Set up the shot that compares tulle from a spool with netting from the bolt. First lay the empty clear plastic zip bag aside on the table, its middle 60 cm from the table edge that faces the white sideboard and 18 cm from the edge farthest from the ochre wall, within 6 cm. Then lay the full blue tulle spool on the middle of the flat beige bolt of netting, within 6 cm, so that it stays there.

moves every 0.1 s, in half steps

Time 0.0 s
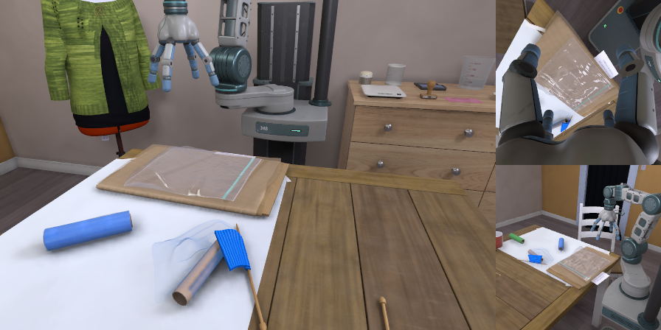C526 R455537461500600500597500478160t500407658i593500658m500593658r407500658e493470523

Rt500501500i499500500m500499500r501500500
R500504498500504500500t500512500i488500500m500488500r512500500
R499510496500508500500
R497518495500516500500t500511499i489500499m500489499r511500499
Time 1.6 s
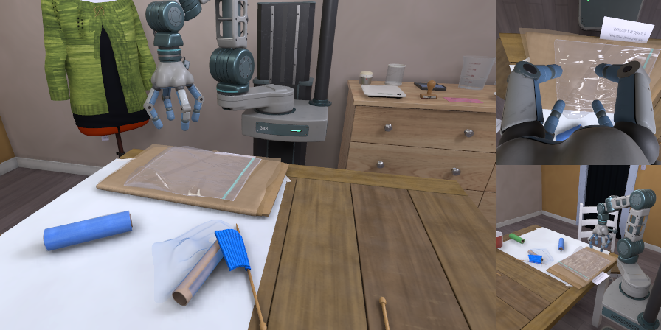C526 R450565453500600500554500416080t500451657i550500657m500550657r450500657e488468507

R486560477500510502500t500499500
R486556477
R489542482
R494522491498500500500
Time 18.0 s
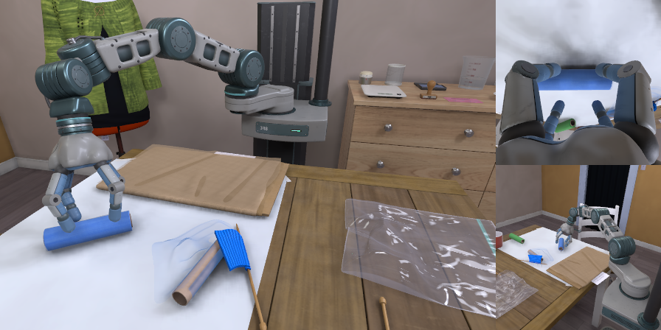C526 R425588372514594469592475468089t500446657i553500657m500554657r446500658e453511450

R500538498
R502528500t500511500i489500500m500489500r511500500
R502516500t500512500i488500500m500488500r512500500
R500506498t500512500i488500500m500488500r512500500
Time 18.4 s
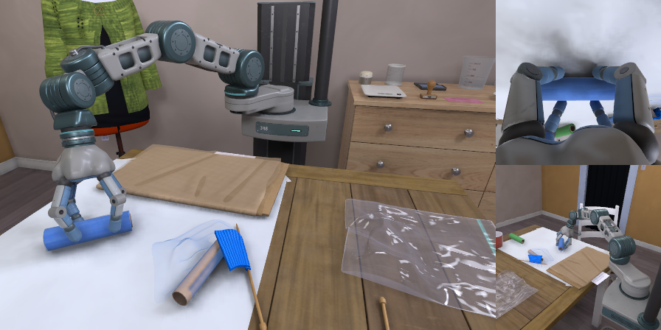C526 R425593372514594468592476468074t500454657i547500658m500547657r453500658e453512449

R500504498t500504500i497500500m500497500r504500500
R500504498t500506499i490500498m500491498r510500498
R500506500t500511497i482500495m500482495r518500495
R500506500498500500500t500515495i476500492m500476492r524500492
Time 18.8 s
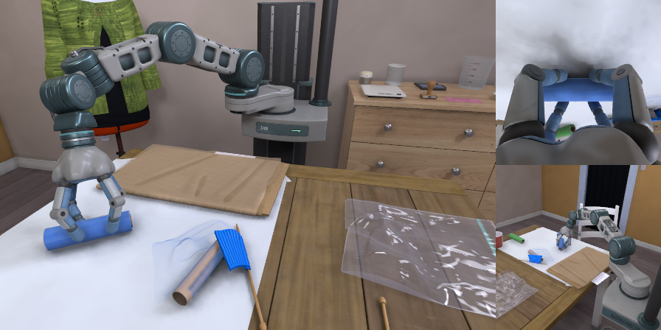C526 R425593372514594468592476468059t500461657i539500657m500540657r460500657e453513449

Rr523500492
R500504500i480500493
hold
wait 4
R500490500
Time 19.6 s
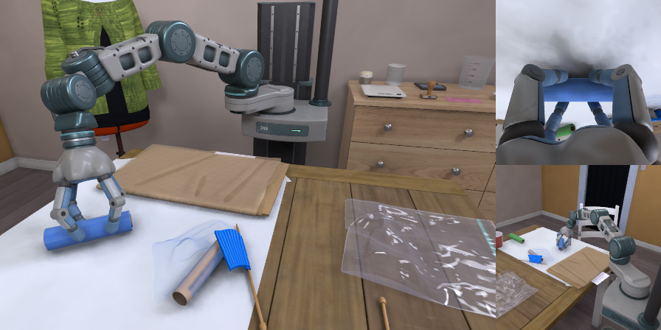C526 R425593372514594468592475468058t500462656i538500656m500539657r460500657e453513449

R502476500
R505458505
R509450512
R511448518
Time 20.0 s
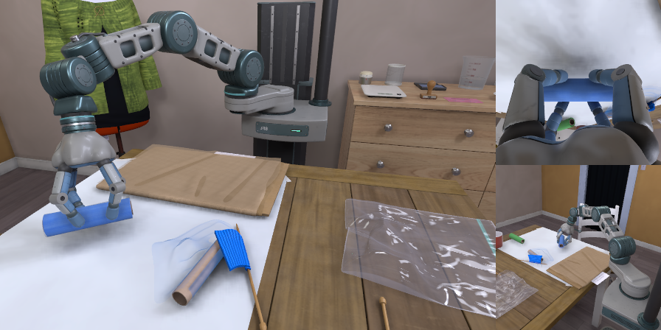C526 R426585373514594468592476468058t500462656i538500656m500539657r460500657e454507451

R514454521
R511464520
R508474514
R504488507
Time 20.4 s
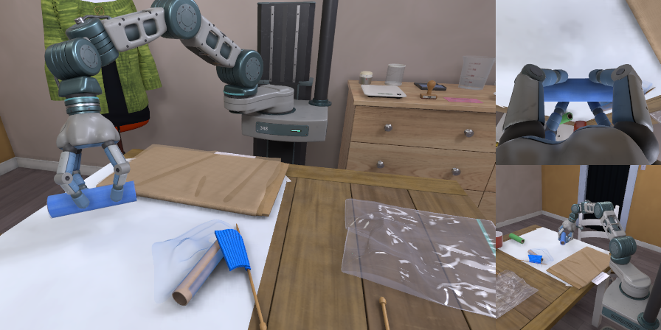C526 R428578377514594468592476468058t500462656i538500656m500539657r460500657e456499454

R502496501
hold
hold
R509498512502500501500
R519496526505500503500
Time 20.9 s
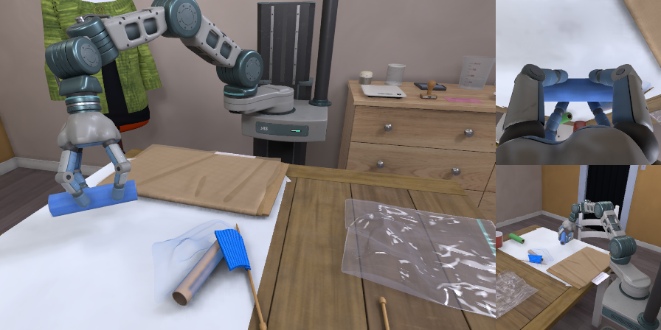C526 R429578378514594468592476468058t500462656i538500656m500539657r460500657e457498455

R531496541507500504500
R539496556509500504500
R551494569514500505500e540444541
R558492580516500506500e545444548
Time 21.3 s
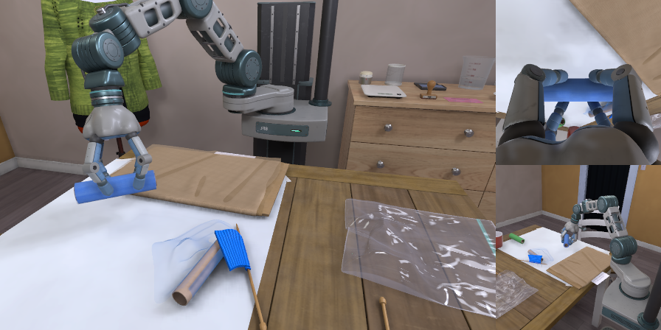C526 R437577389510596474592481467058t500462656i538500656m500539657r460500657e464486462

R564492587516500506500e552444549
R566492588516498506500e556450550
R567492590518498506500
R565492591518500506500m499479492
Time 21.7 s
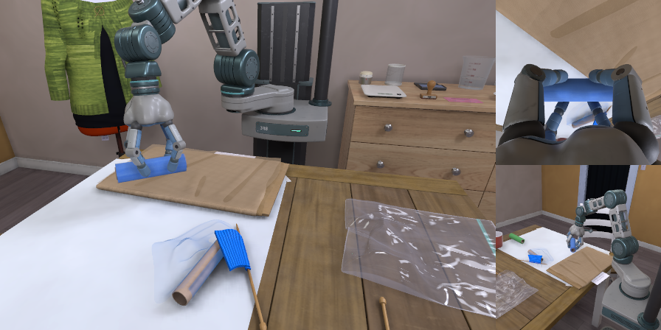C526 R448576406506598483593488466058t500462656i538500656m500539657r460500657e476476474

R566492588518500506500t500511497m499479492
R566494586518500506500m499479493
R562502581516500504500m499479493
R554514575514500505500m499479493
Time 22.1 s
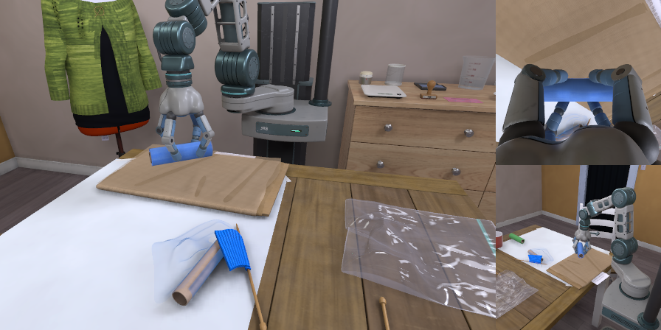C526 R463575427501600496594498465058t500462656i538500656m500539657r460500657e486470486

R541534555m498479493
R528550536506500500500m498479493
R516550521m498479493
R509542512m498479493
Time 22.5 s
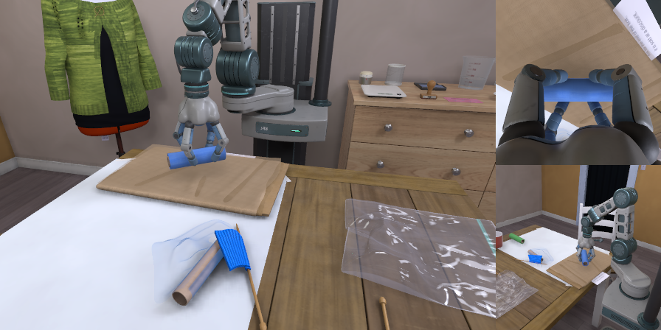C526 R469584437499600500593501465058t500462656i538500656m500539657r460500657e488470486

R506532507m498479493
R502524501m498479493
R500512500m498479493
Rm498479492
